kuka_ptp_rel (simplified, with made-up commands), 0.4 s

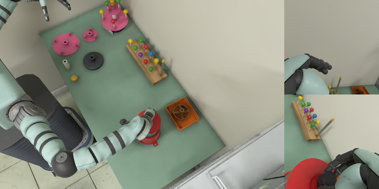R joints 37 113 -41 87 147 -58 -18, 443 -545 238, 0 -1 -100, 95 31 0, 22, tips 14 23 104, 21 57 105, 3 59 104. L joints 94 44 -23 113 -134 97 -105, 404 -28 523, -6 -85 -53, -100 8 -2, 81, tips 13 10 103, 18 -89 104, 3 -89 105. Torso joints 266. Camera 202 -787 1335, 25 30 -92, 75 -66 0

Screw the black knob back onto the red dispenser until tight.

R: PTP_REL {A1 -9.75, A2 3.83, A3 10.45, A4 11.99, A5 -36.86, A6 1.55, A7 66.35}
R: GRIP(7.7)
R: SET_thumb({thumb_x -1.7, thumb_y -8.0, thumb_z 8.7})
R: SET_index({index_x 0.2, index_y 5.8, index_z 4.6})
R: SET_middle({middle_x 0.2, middle_y 2.5, middle_z 2.5})
L: PTP_REL {A1 0.34, A2 -0.30, A3 -0.36, A4 -0.20, A5 -0.24, A6 0.02, A7 0.15}
